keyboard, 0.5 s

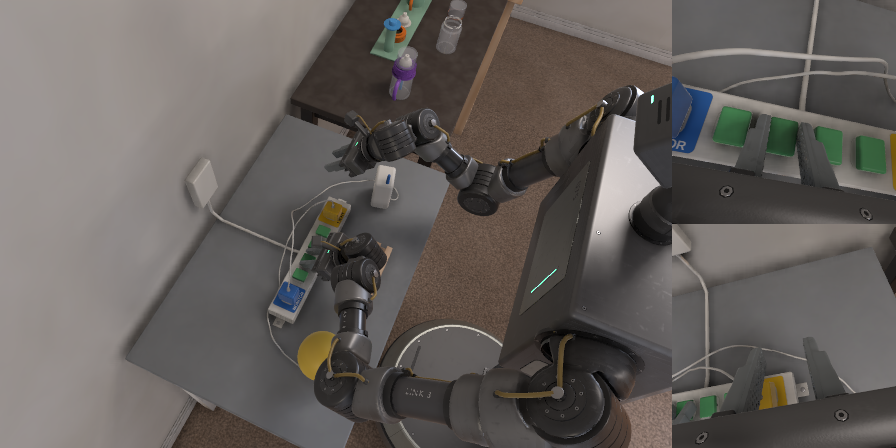R 34 988 729, -61 74 27, 41 0 91, 38. L -26 1123 523, -63 73 28, 40 -1 91, 27. Base. Camera 1176, 3 87 48, 100 -4 0

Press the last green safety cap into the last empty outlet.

L> r17 x27
